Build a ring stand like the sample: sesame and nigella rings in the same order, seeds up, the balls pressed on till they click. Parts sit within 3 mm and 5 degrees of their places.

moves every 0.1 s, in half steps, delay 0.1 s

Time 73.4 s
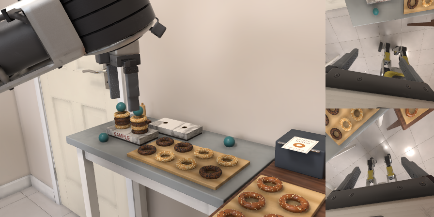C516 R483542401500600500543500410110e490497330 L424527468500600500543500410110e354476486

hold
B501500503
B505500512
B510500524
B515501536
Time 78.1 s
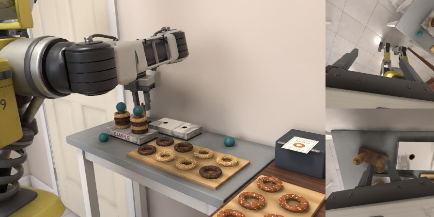C516 R482584529507599512587500451036e510520458 L382527501500600500592500461110e317476468

R500506500
hold
R500500500500500500464
hold
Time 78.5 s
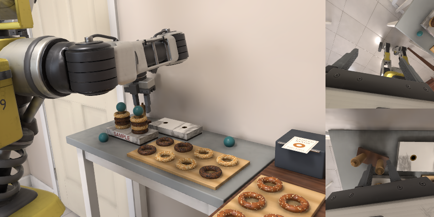C516 R482585529507599512587500451028e510520458 L382527501500600500592500461110e317476468

hold
hold
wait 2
R500474500e501480498
R505450496
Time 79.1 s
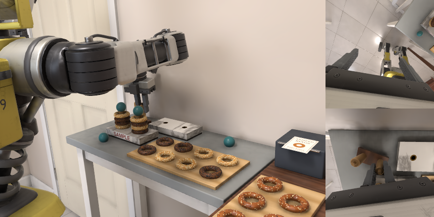C516 R483581529507599512587500451019e510519458 L382527501500600500592500461110e317475468

R524448481501504498500
R548460462500508500500
R567476448500508500500
R578492440498508499500
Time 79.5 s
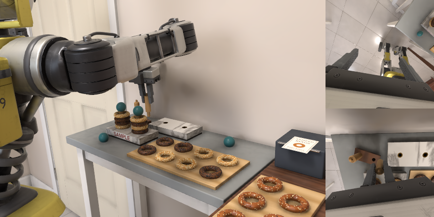C516 R494574520508599513584500446019e520513450 L382527501500600500592500461110e317475468

R582500438498510499500
R580502437499510502500
R579504439499510502500
R576504441498510499500
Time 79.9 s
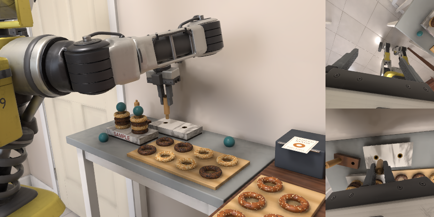C516 R512574506508599511580501440019e533513435 L382527501500600500592500461110e317475468

R561508451498508499500
R544510465500508500500
R524508481
R507502495498502499500
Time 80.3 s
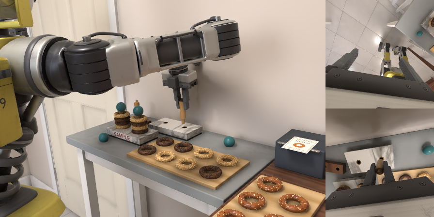C516 R520576500509599511577500436019e538515425 L382527501500600500592500461110e317475468

hold
hold
R500502500
R500506500
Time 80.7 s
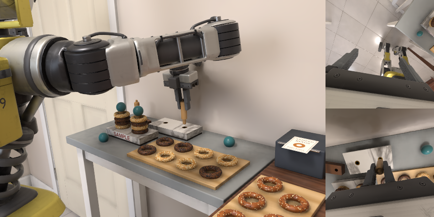C516 R520576500509599510577500436019e538514426 L382527501500600500592500461110e317475468

R497510501
R497510501e498498504
R500510500e498498504
R500510500
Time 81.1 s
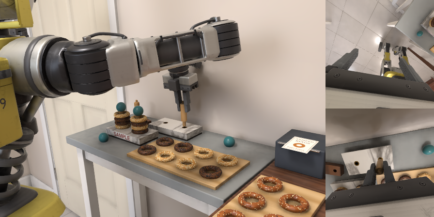C516 R520578500509599510577499436019e538515426 L382527501500600500592500461110e317475468

R500512500
R500512500
R500512500
R500512500
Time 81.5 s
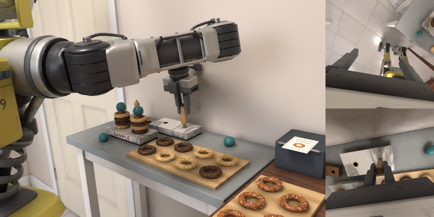C516 R520581500509599510577500436019e538516426 L382527501500600500592500461110e317475468

R500510500
R500510500
R500512500
R500512500
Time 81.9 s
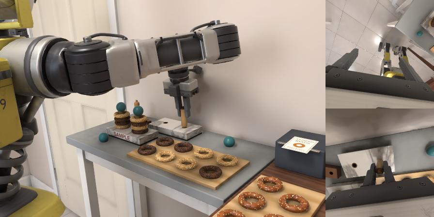C516 R520583500509599510577500436019e538517427 L382527501500600500592500461110e317475468

R500508500
hold
hold
R500502500500500500516
hold
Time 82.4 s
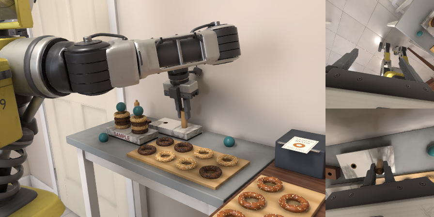C516 R520584500509599510577500436019e538517427 L382527501500600500592500461110e317475468

hold
hold
R499490502
R499454502
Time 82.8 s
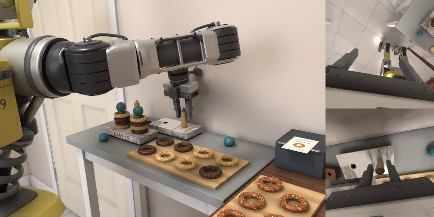C516 R520584500509599510577499436035e538517427 L382527501500600500592500461110e317475468

R496420503
R488404509
R476408523
R457428540e470462543
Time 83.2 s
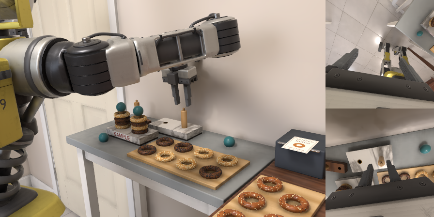C516 R518567502509599511577500436035e536510429 L382527501500600500592500461110e317475468

R442450555
R433478564
R429502568
R427516567
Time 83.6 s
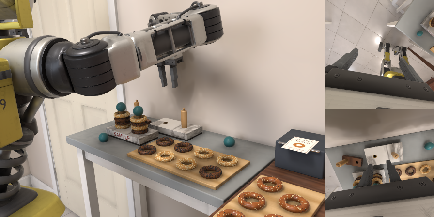C516 R505558514509599510577499436035e525506443 L382527501500600500592500461110e317475468

R427522567
R429524568
R429526566
R430530565
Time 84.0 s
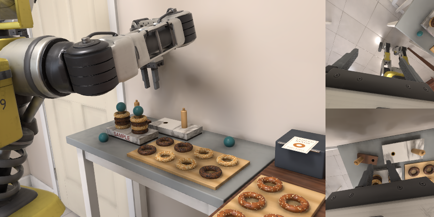C516 R489563529509599510577499436035e508509458 L382527501500600500592500461110e317475468

R438534559
R453536545
R471532528
R489518512
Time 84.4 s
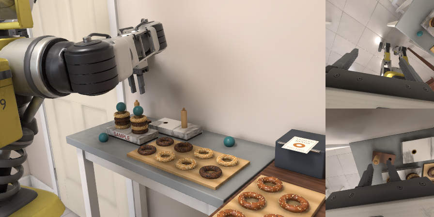C516 R476570540509599510577499436035e492515466 L381527501500600500592500461110e317475468

R498506504
hold
hold
R502522501
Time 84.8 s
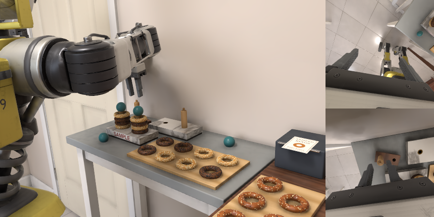C516 R476572541509599510577500436035e491516466 L382527501500600500592500461110e317475468

R502544501
R502554501
R502550501
R500536500502500501500
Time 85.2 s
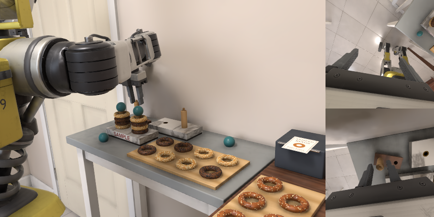C516 R476582541509599510577499436035e491521467 L382527501500600500592500461110e317476468

R500518500
R500506500
R500502500
R500500500500500500464
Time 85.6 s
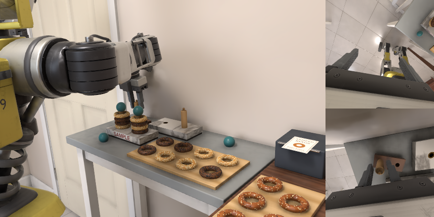C516 R476585541509599511577500436035e492522467 L382527501500600500592500461110e317476468

hold
hold
hold
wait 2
R500476500
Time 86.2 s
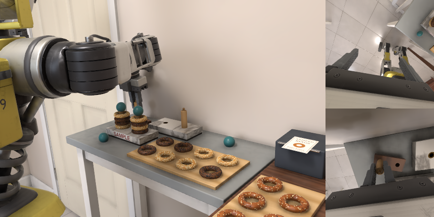C516 R476584541509599511577500436020e492522467 L382527501500600500592500461110e317476468

R505452496
R523446478
R545458456
R563476439
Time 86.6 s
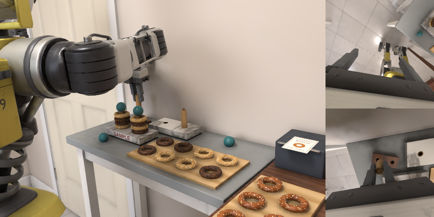C516 R481575536509599511577500436020e501516463 L381527501500600500592500461110e317476468

R573494428
R577504426e589486437
R575506429
R561508442
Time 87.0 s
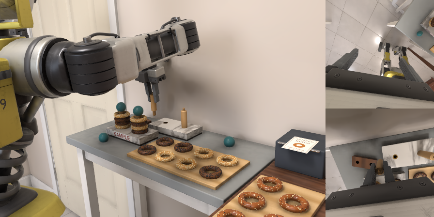C516 R497574521509599512577501436020e521513449 L382527501500600500592500461110e317475468

R544512458
R522508480
R506502494
hold
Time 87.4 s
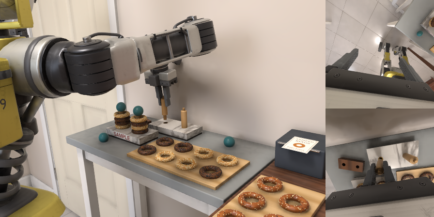C516 R503576515509599511577500436020e527513443 L382527501500600500592500461110e317475468

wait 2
R501506503
R501510503
R502512501
R502512501
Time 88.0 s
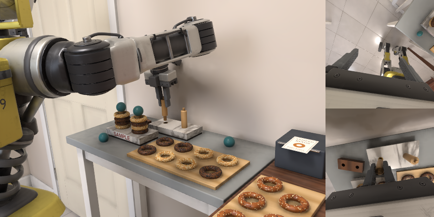C516 R503577515509599511577500436020e527514443 L382527501500600500592500461110e317475468

R500512500
R500510500
R500510500
R500512500
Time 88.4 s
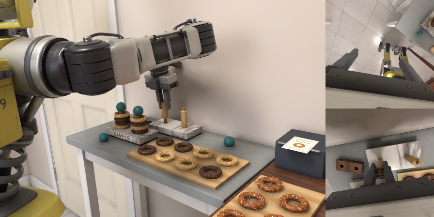C516 R503579515509599511577500436020e526515444 L382527501500600500592500461110e317475468

R500518500
R500522500
R500528500
R500532500
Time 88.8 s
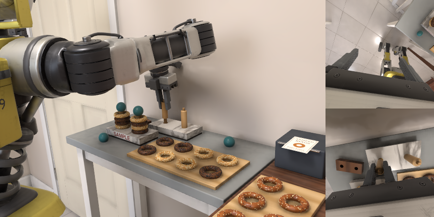C516 R503579515509599511577500436020e526515444 L381527500500600500592500461110e317475468

R502502501
hold
hold
hold
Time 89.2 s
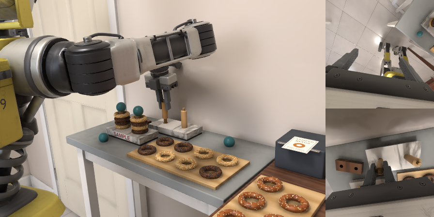C516 R504580515509599511577500436020e526515444 L382527501500600500592500461110e317476468

hold
hold
R501500503
hold
R498500504
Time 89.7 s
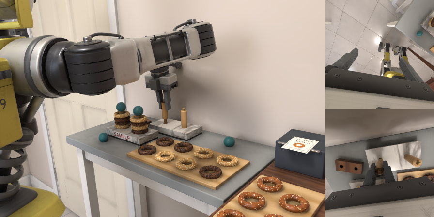C516 R504579515509599510577500436020e526515444 L382527501500600500592500461110e317475468

R496502503
R496502500
R495502497
R498504495
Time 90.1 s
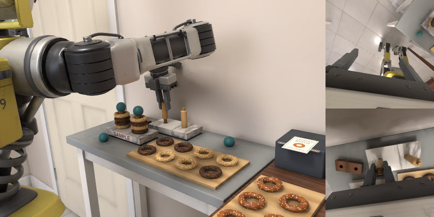C516 R503580515510599511577500436020e526515444 L382527501500600500592500461110e317475468

R501504494
R504504497
R504504500
R502504501
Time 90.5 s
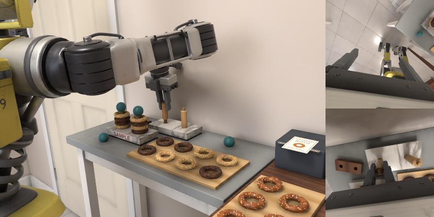C516 R504580515508599511577501436020e527515443 L381527501500600500592500461110e317475468

R499504502
hold
hold
hold
R498508499
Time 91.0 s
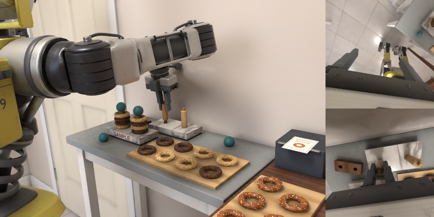C516 R504580515509599511577500436020e527516444 L382527501500600500592500461110e317475468

R498516499
R500518500
R500514500
hold
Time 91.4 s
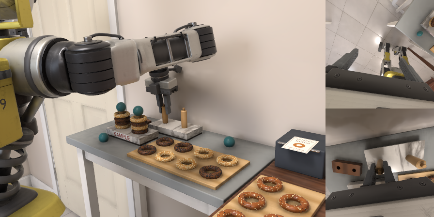C516 R503584515509599511577500436020e527517444 L382527501500600500592500461110e317475468

hold
R500502500500500500516
hold
hold
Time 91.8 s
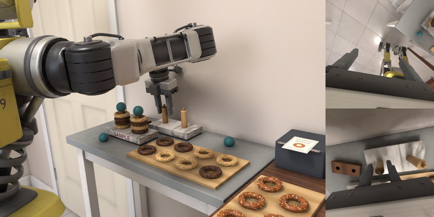C516 R503584515509599511577500436036e526517444 L382527501500600500592500461110e317475468

hold
R500492500
R500458500500504500500
R502418496500508500505
R505402482500512500500
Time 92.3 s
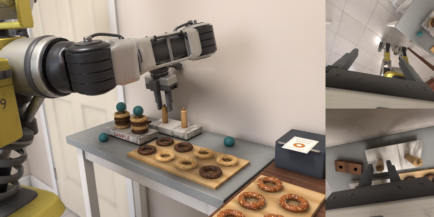C516 R504572514509599511574500433040e527513443 L382527501500600500592500461110e317475468

R509408466500516500504
R519432440498518499500
R525460418498518499505
R529492406500518500500
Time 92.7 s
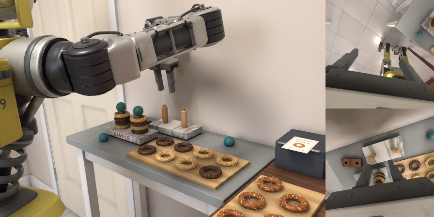C516 R507559502511599509566500425050e533506432 L382527501500600500592500461110e317475468

R529516402499518502504e544502412
R530528400499516502500
R529532402498516499504
R529534402498518499500
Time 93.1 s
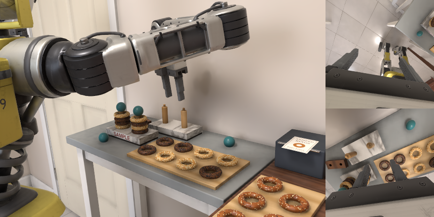C516 R515565478512599508554500416058e542509413 L382527501500600500592500461110e317475468

R528534403499518502505
R528534403499516502500
R528534403498516499503
R528534403498518499500
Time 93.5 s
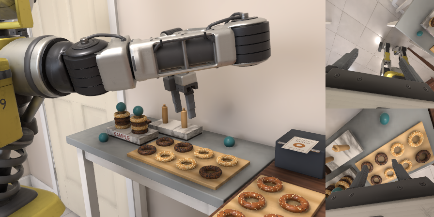C516 R521573456513599506542500409066e544515391 L382527501500600500592500461110e317475468

R528532403500518500500
R530532404500516500500
R530536404497516501500
R528540408497518501500
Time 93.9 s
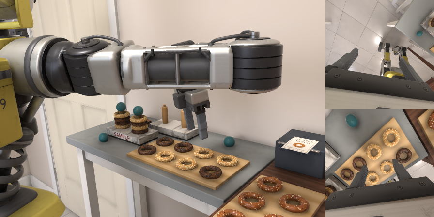C516 R526579438513599505532500405066e539523366 L382527501500600500592500461110e317475468

R525542413500518500500e445528401
R519540433500516500500
R511536458500516500500
R506524481498510499500
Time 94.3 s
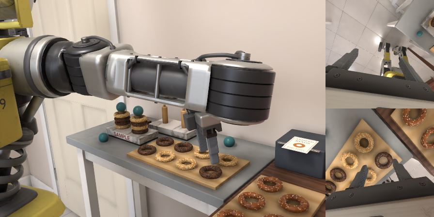C516 R531588423513599503519501402066e529527350 L382527501500600500592500461110e317475468

R503508495
hold
hold
R500520500
R498538499500500500496
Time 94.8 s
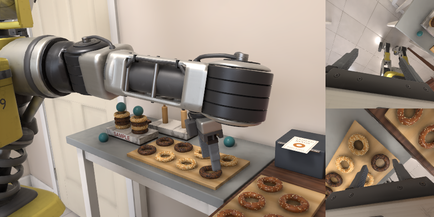C516 R531590422514599503518500402066e529526350 L382527501500600500592500461110e317475468

R498532499
R500518500500500500496
hold
R500502500500500500496
